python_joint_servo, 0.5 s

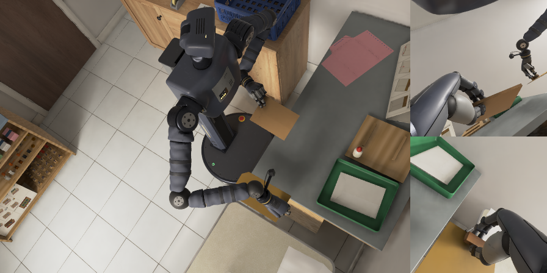R joints 36 59 -55 107 34 -59 52, 534 -294 893, 0 0 -100, 100 -2 0, 15, tips 15 30 124, 24 60 125, 7 60 125, -10 43 56, -22 42 51. L joints -7 54 -91 116 -121 -78 123, 210 106 916, 82 -40 -41, -37 18 -91, 1, tips 15 -39 123, 24 -55 125, 6 -56 125, -10 -43 56, -22 -41 51. Torso joints 771. Base. Camera 717 -478 2454, -40 18 -90, 81 53 -25
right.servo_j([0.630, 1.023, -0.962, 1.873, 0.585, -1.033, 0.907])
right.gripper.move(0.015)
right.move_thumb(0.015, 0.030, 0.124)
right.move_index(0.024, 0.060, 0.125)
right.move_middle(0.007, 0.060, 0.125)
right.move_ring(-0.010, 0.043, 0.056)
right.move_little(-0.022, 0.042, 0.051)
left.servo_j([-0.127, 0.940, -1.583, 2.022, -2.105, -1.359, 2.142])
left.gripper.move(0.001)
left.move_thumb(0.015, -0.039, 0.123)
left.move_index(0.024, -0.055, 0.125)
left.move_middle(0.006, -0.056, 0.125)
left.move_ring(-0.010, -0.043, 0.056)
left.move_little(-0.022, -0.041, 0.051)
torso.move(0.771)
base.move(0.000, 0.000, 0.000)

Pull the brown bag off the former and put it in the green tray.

right.servo_j([0.628, 1.023, -0.963, 1.873, 0.585, -1.033, 0.908])
right.gripper.move(0.000)
right.move_thumb(0.017, 0.049, 0.118)
right.move_index(0.022, 0.051, 0.122)
right.move_middle(0.006, 0.052, 0.122)
right.move_ring(-0.010, 0.043, 0.055)
right.move_little(-0.021, 0.041, 0.051)
left.servo_j([-0.022, 0.824, -1.512, 2.047, -1.937, -1.237, 2.043])
left.gripper.move(0.000)
left.move_thumb(0.017, -0.053, 0.118)
left.move_index(0.022, -0.045, 0.121)
left.move_middle(0.006, -0.047, 0.121)
left.move_ring(-0.010, -0.043, 0.055)
left.move_little(-0.021, -0.041, 0.051)
